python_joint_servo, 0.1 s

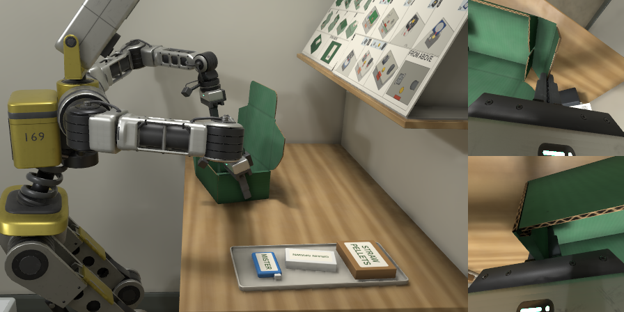R joints 89 30 -99 105 -114 76 -100, 476 -79 805, 35 1 -94, -2 100 0, 9. L joints 111 50 -103 104 -82 81 -125, 470 207 929, 17 -6 -98, -2 100 -6, 2. Torso joints 305. Base. Camera 5 -1334 1356, 31 90 -31, 95 -31 3
right.servo_j([1.547, 0.515, -1.735, 1.841, -1.990, 1.330, -1.753])
right.gripper.move(0.009)
left.servo_j([1.945, 0.868, -1.805, 1.816, -1.428, 1.414, -2.190])
left.gripper.move(0.002)
torso.move(0.305)
base.move(0.000, 0.000, 0.000)

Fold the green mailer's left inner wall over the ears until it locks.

right.servo_j([1.542, 0.514, -1.737, 1.836, -1.990, 1.325, -1.756])
right.gripper.move(0.007)
left.servo_j([1.912, 0.932, -1.811, 1.829, -1.445, 1.372, -2.235])
left.gripper.move(0.000)
